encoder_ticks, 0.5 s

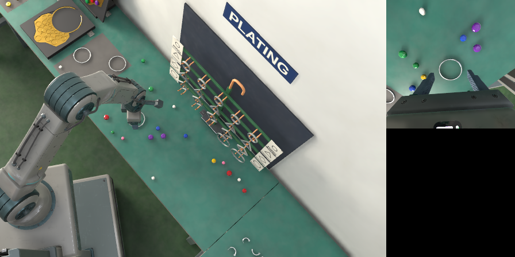R joints 56 41 2 113 -3 26 47, 328 -381 43, 0 0 -100, -98 17 0, 81. Torso joints 503. Base. Camera -181 -359 1485, 28 -15 -95, -21 -97 9
2689,2516,2068,3334,2018,2339,2587,81,503,0,0,2048

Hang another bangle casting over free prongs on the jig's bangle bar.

2687,2562,2064,3324,2019,2305,2584,81,503,0,0,2048
